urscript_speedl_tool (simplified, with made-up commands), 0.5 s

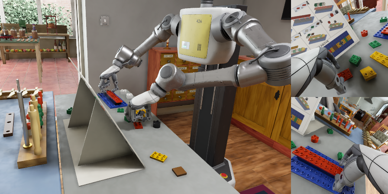R -180 379 1125, 8 99 -11, -89 2 -45, 17, tips 16 28 122, 17 74 124, 7 49 69, -11 46 61. L -11 387 797, -3 99 14, 98 0 22, 16, tips 16 -28 122, 17 -73 124, 7 -47 80, -11 -44 71. Base. Camera 414, 2 33 94, 100 -5 0

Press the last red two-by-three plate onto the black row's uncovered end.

right: speedl(in_tool([0.003, -0.002, -0.023, 0.00, 0.00, 0.00]), a=5)
right: rq_move(215)
right: set_thumb([0.001, 0.005, 0.001])
right: set_index([0.001, -0.003, -0.001])
right: set_middle([0.000, -0.001, 0.014])
right: set_ring([0.000, -0.003, 0.015])
left: speedl(in_tool([0.000, 0.001, -0.001, 0.00, 0.00, 0.00]), a=5)
left: rq_move(217)
left: set_thumb([0.000, 0.000, 0.000])
left: set_index([0.000, 0.000, 0.000])
left: set_middle([0.000, 0.000, 0.000])
left: set_ring([0.000, 0.000, 0.000])
set_base([0.000, 0.000, 0.000])
